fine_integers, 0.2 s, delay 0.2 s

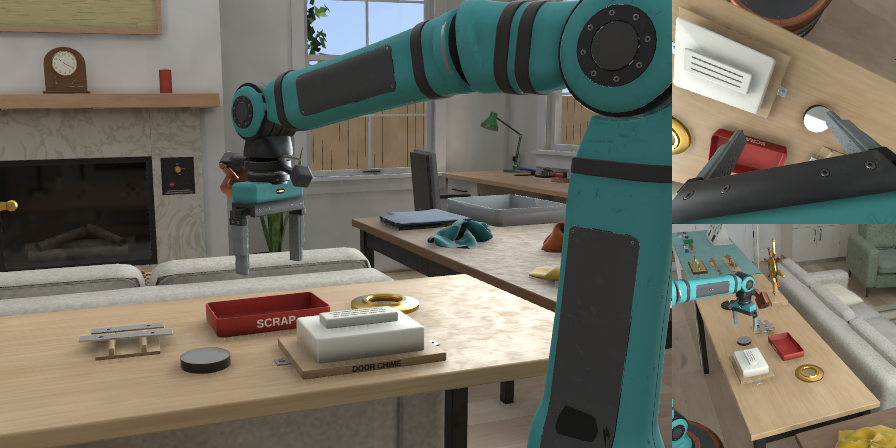R 510 184 161, 0 0 -100, -51 86 0, 110. Camera -488 480 374, 92 -37 -15, -38 -93 -2
50955,18404,16103,-8309,30293,21,11000

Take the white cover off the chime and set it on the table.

49885,13000,15603,-13527,28351,49,6158
